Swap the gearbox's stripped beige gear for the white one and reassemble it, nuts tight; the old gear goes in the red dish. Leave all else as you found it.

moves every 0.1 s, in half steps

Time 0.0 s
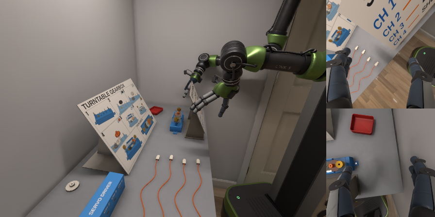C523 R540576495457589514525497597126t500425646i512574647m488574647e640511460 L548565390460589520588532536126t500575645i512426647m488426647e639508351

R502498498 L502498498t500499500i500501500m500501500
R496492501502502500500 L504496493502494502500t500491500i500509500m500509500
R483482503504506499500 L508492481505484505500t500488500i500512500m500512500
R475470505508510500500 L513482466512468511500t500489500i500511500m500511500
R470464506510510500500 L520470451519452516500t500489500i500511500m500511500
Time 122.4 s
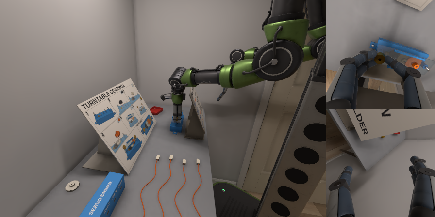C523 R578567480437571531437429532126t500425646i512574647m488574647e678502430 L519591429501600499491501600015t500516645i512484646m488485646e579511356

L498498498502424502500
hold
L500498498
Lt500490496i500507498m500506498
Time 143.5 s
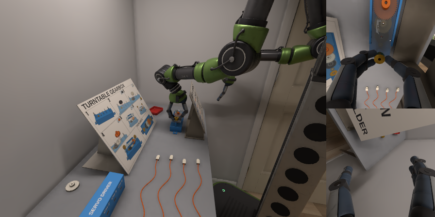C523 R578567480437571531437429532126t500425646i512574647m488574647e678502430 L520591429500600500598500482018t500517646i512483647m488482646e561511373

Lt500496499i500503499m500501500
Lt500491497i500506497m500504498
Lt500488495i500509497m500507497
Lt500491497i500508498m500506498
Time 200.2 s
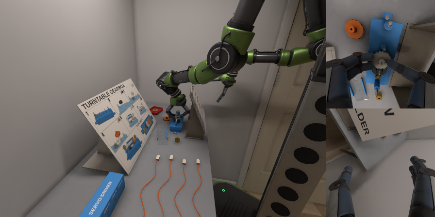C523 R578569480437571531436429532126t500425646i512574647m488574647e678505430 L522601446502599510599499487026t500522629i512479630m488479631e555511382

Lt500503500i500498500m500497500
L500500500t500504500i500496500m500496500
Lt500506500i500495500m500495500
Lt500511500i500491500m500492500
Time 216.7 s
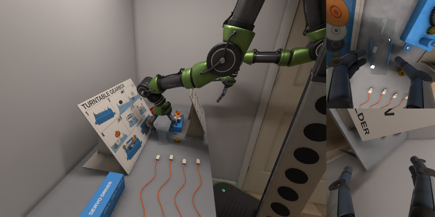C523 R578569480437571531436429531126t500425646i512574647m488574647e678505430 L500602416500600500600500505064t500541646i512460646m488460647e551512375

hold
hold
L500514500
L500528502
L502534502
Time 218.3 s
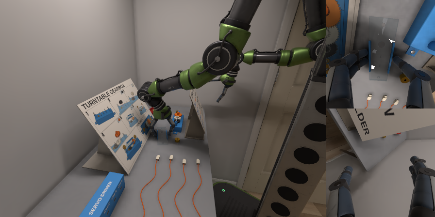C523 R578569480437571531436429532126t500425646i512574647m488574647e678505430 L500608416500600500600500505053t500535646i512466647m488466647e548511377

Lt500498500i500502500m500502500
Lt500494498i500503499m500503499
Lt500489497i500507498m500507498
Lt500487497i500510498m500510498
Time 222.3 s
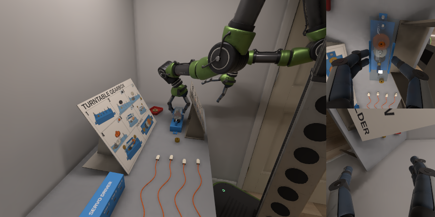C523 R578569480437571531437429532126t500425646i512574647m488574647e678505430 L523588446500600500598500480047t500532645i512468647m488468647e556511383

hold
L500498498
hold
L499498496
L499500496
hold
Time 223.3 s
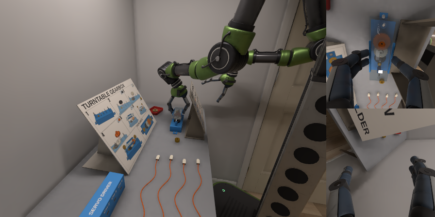C523 R578569480437571531437429532126t500425646i512574647m488574647e678505430 L522589446500600500598500480047t500532645i512468647m488468647e556511383

L502502498
L500502498
L500502498
L500502498
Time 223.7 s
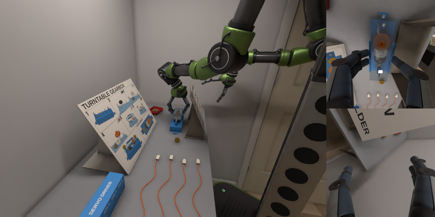C523 R578569480437571531437429532126t500425646i512574647m488574647e678505430 L522590446500600500598500480047t500532645i512468647m488468647e556511383

L502502498
L502502498
L502504498
L500508498
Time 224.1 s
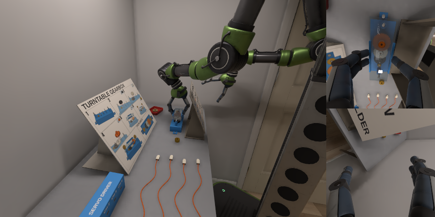C523 R578569480437571531436429532126t500425646i512574647m488574647e678505430 L523590446500600500598500480047t500532645i512468647m488468647e556511383

L500510498
L500510498
L500510498
L502510498
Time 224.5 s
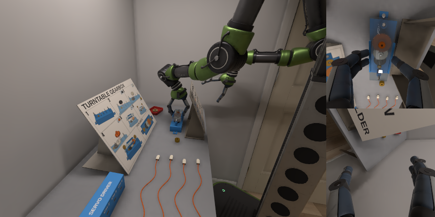C523 R578569480437571531436429532126t500425646i512574647m488574647e678505430 L522592446500600500598500480047t500532645i512468647m488468647e555511384

L502508498
L502508498
hold
hold
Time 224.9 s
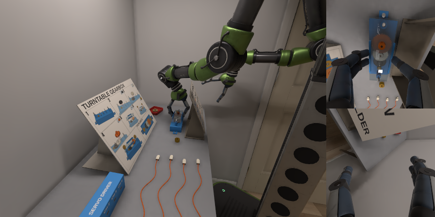C523 R578569480437571531437429532126t500425646i512574647m488574647e678505430 L523594446500600500598500480047t500532645i512468647m488468647e555511384

hold
Lt500490498i500509498m500509498
Lt500497500i500503500m500503500
Lt500501500i500499500m500499500
Lt500502500i500498500m500498500
Lt500503500i500496500m500496500
Lt500504500i500496500m500496500
Lt500505500i500496500m500495500
Li500497500
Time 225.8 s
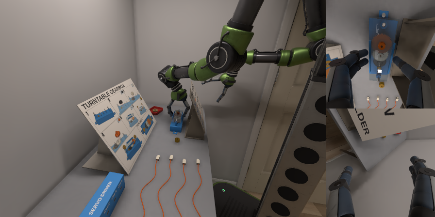C523 R578569480437571531437429532126t500425646i512574647m488574647e678505430 L523594446500600500598500480057t500537645i512464647m488463647e555511384

Lm500498500
hold
hold
L500490498
L500480498
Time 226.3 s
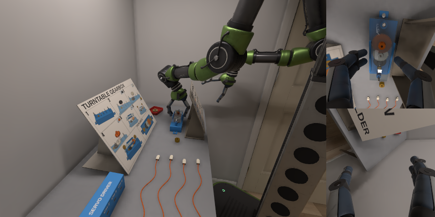C523 R578569480437571531437429532126t500425646i512574647m488574647e678505430 L522593446500600500598500480061t500540645i512462647m488462647e555511384

L499464496502498500500
L494452491502496502500
L480448478507488505500
L467450459511478508500
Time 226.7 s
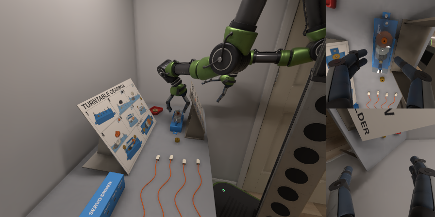C523 R578569480437571531437429532126t500425646i512574647m488574647e678505430 L520586444498600502599503484061t500540645i512462647m488462647e557512381

L455462432514466511500
L447476410516460509500
L449498388515460505500
L459516378514466501500
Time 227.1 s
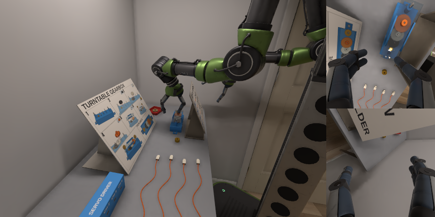C523 R578569480437571531437429531126t500425646i512574647m488574647e678505430 L512582432492599509600507503061t500540645i512462647m488462647e564514370

L482534376507476495500
L503548382500486492500
L527560397490498490500
L544566415484506489500
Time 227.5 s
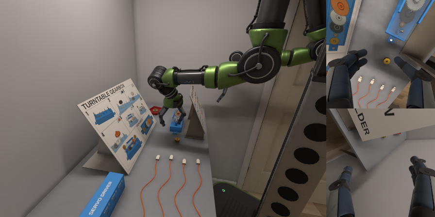C523 R578569479437571531437429532126t500425646i512574647m488574647e678505430 L512590410496599510599502514061t500540645i512462647m488462647e571514364

L549562440481512492500
L544554464483514495500
L530542482
L520532492492506498500
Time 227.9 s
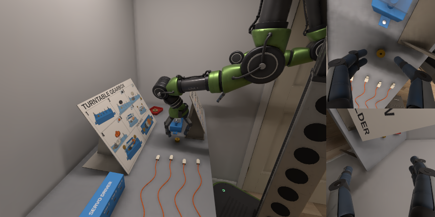C523 R578569480437571531437429532126t500425646i512574647m488574647e678505430 L519600403500600501600500507061t500540645i512462647m488462647e573514363

L509520496
L504510499498502502500
hold
hold
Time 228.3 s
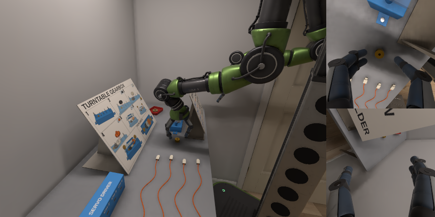C523 R578569480437571531437429531126t500425646i512574647m488574647e678505430 L520602403500600500600500506061t500540645i512462647m488462647e573514363

hold
L502514502t500492500i500508500m500508500
L502530502t500488500i500512500m500512500
L502534502t500488500i500512500m500512500
L500526500t500498500i500502500m500502500
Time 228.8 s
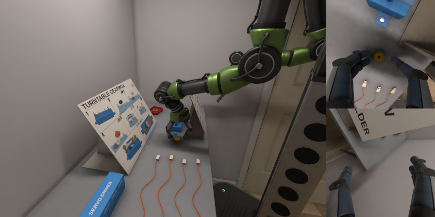C523 R578569479437571531437429531126t500425646i512574647m488574647e678505430 L520605403500600500600500506042t500530646i512471647m488471647e571514364

L500514500t500493499i500505499m500506499
Lt500498499i500502499m500502499
Lt500492499i500506499m500507499
Lt500500501i500502500m500501500
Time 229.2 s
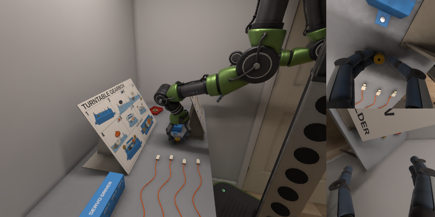C523 R578569480437571531436429532126t500425646i512574647m488574647e678505430 L520607403500600500600500506034t500526645i512474646m488475646e570514364

Lt500497500i500502500m500502500
Lt500498501i500502501m500503501
Lt500490500i500510500m500511500
Lt500499500i500501500m500501500
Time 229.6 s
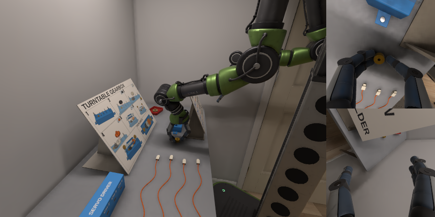C523 R578569480437571531437429532126t500425646i512574647m488574647e678505430 L520607403500600500600500506021t500519646i512481646m488481647e570514364

Lt500494498i500505499m500505499
Lt500489496i500508498m500508497
Lt500486495i500511497m500511497
Lt500491497i500507498m500508497
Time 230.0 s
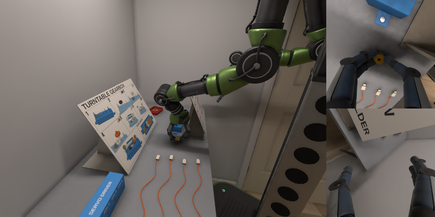C523 R578569480437571531437429531126t500425646i512574647m488574647e678505430 L520607403500600500600500506014t500515644i512484646m488483646e570514364

hold
hold
L500496498
L500494498i500506498
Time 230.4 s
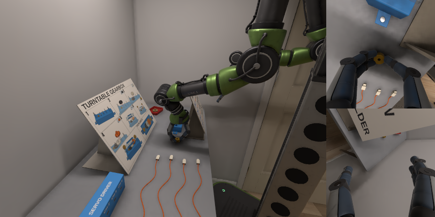C523 R578569480437571531437429532126t500425646i512574647m488574647e678505430 L520607403500600500600500506014t500515644i512484646m488483646e570514364

L500490498
L502490498
L502492500t500491497i500507498m500509497
hold
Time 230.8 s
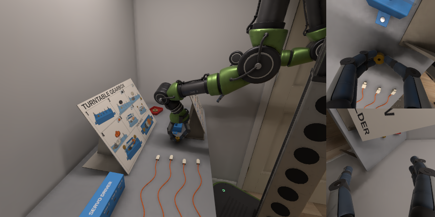C523 R578569480437571531437429531126t500425646i512574647m488574647e678505430 L520606403500600500600500506014t500515644i512484646m488483646e571514364

hold
L500498498i500508497
hold
hold
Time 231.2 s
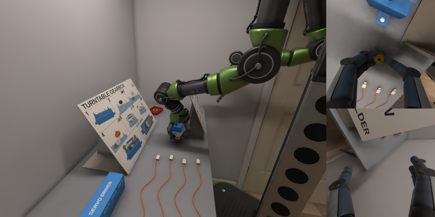C523 R578569480437571531437429532126t500425646i512574647m488574647e678505430 L520605403500600500600500506014t500515644i512484646m488483646e571514364

hold
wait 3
L498486502500494500500
L493472503500484500500
L489462506500470500500
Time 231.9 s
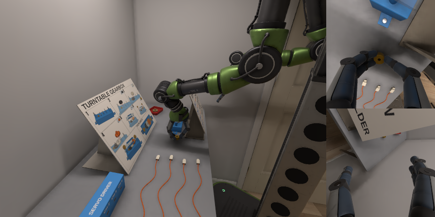C523 R578569480437571531437429532126t500425646i512574647m488574647e678505430 L519603403500600500599500511014t500515644i512484646m488483646e572514364

L484460509498456500500
L481458515498442500500
L480458520498430500500
L483460523500424498500
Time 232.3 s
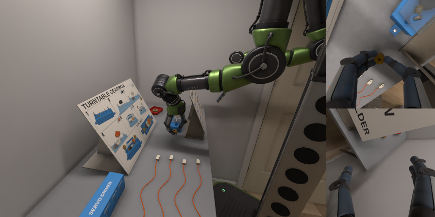C523 R578569479437571531437429531126t500425646i512574647m488574647e678505430 L516596406500600498590501544014t500515644i512484646m488483646e573514363

L487464526502422498500
L492466529502422500500
L496468532502420500500
L501470537502420500500
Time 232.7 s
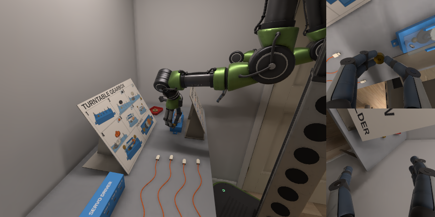C523 R578569479437571531437429532126t500425646i512574647m488574647e678505430 L514590411501600499560500580014t500515644i512484646m488483646e577514361

L503474537504420501500
L506476542504422501500
L510478543502422500500
L515482548502422500500
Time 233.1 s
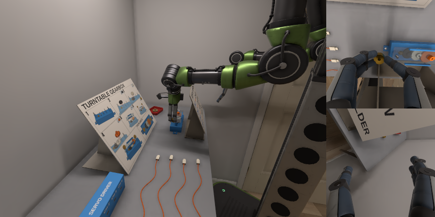C523 R578569479437571531437429532126t500425646i512574647m488574647e678505430 L515587418501600500523499597014t500515644i512484646m488483646e582513357

L518486551502422500500
L519492549500428500500
L518498544500438502500
L515504536500454502500
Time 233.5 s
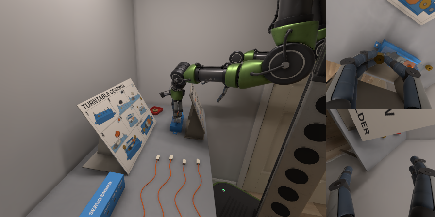C523 R578569479437571531437429531126t500425646i512574647m488574647e678505430 L517585426501600500481500598014t500515644i512484646m488483646e583512352

L513508527500470502500
L507510516500484500500
L503512507500492500500
L502510500
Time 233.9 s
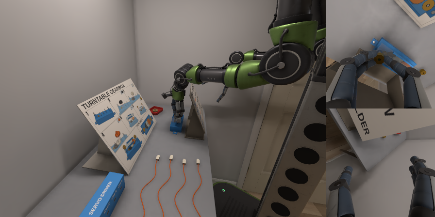C523 R578569480437571531437429532126t500425646i512574647m488574647e678505430 L519587430500600500467500594014t500515644i512484646m488483646e582512351

hold
hold
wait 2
L498498500
hold
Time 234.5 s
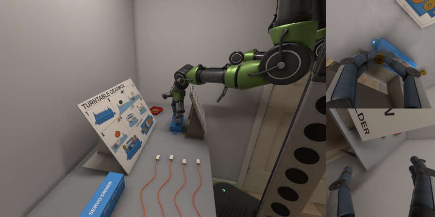C523 R578569479437571531437429531126t500425646i512574647m488574647e678505430 L519588429500600500467500594014t500515644i512484646m488483646e582512351

L498500500
L498502498
L500504498
L500504498500502502500
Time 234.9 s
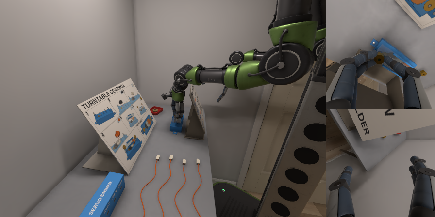C523 R578569480437571531437429532126t500425646i512574647m488574647e678505430 L519588429500600500467500594014t500515644i512484646m488483646e582512352

L502504500500514502500
L502502500500526500500
L500502500500534500500
L500502500500536500500
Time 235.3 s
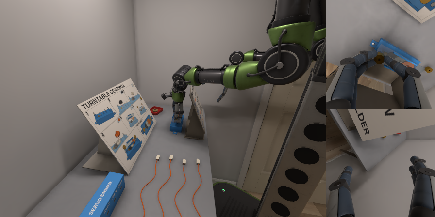C523 R578569479437571531437429531126t500425646i512574647m488574647e678505430 L519589429500600500481500598014t500515644i512484646m488483646e581512353

L502504500500538500500
L502504500500538500500
L502504500500540498500
L502504500500540498500
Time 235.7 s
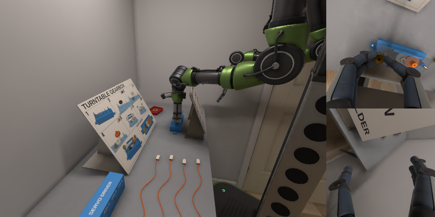C523 R578569479437571531437429531126t500425646i512574647m488574647e678505430 L519590430500600500503500600014t500515644i512484646m488483646e580513355

L502504498500540500500
L502506498500540500500
L502504498500540500500
L500504500500538500500
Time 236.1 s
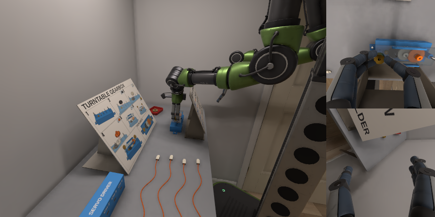C523 R578569479437571531437429531126t500425646i512574647m488574647e678505430 L519591430500600500524500597014t500515644i512484646m488484646e578513357

L502502500500528500500
hold
hold
hold
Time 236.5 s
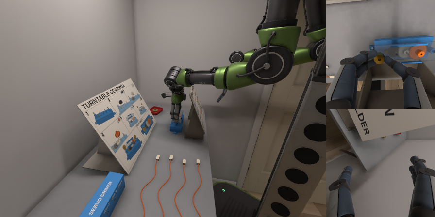C523 R578569479437571531437429531126t500425646i512574647m488574647e678505430 L519591430500600500536500593014t500515644i512485645m488484646e577514359

L502500498500538498500t500489495m500509497
L502500498500578500500t500488495i500508497m500510497
L504500499500608500500i500509497
L503500496500616500500
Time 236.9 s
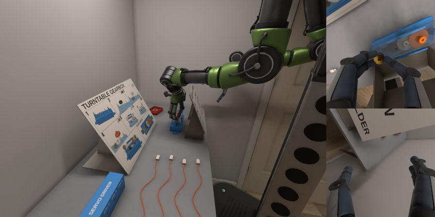C523 R578569480437571531437429532126t500425646i512574647m488574647e678505430 L519591429499600500565501576014t500515644i512485645m488484646e572514362

L503500496500618498500
L503500496500618498500
L503500496498618498500
L501500496498610500500
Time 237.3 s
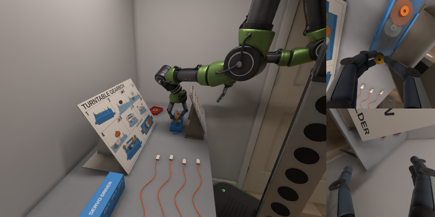C523 R578569480437571531437429532126t500425646i512574647m488574647e678505430 L520591429500600501600500508014t500515644i512485645m488484646e564514369

L500500498498578498500
L500500498498542498500
hold
hold
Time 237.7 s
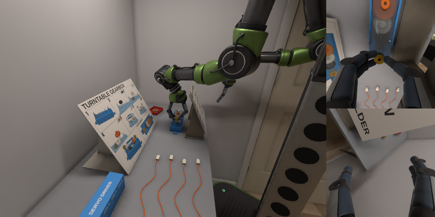C523 R578569480437571531437429532126t500425646i512574647m488574647e678505430 L520591429501600500598499482014t500515644i512485645m488484646e561513373

hold
L502500500500496502500t500491497i500506498m500508498
L500500500500486502500t500497499i500502499m500503499
L500500500502450502500t500501500i500499500m500499500
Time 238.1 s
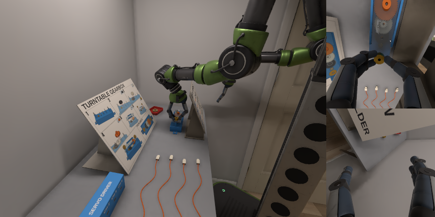C523 R578569480437571531437429532126t500425646i512574647m488574647e678505430 L520591429500600500599500486015t500516644i512484645m488483646e561513373

L500500500502408500500t500502500i500498500m500498500
L502500502502374500500t500503500i500496500m500497500
L502498500500362498500i500496500m500497500
L502498500500360498500t500502500
